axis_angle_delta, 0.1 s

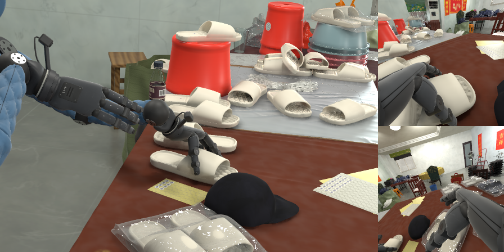R 512 -77 325, 42 69 -59, 88 -46 8, 96, tips 17 -13 122, 29 106 124, 6 107 125, -18 107 121. L 675 351 36, 47 -17 -87, -34 -94 0, 96, tips 17 14 121, 29 -106 123, 6 -100 124, -17 -99 121. Camera 824 -1283 765, -12 93 -35, 99 15 6

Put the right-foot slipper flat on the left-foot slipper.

right position: 0.0 0.0 0.0; rotation: 0.31 -0.80 0.51 0.1
left position: 0.0 0.0 0.0; gripper: 9.0; thumb: 0.0 -1.0 0.3; index: -0.1 1.1 0.3; middle: 0.0 0.3 0.1; ring: 0.0 0.2 0.0
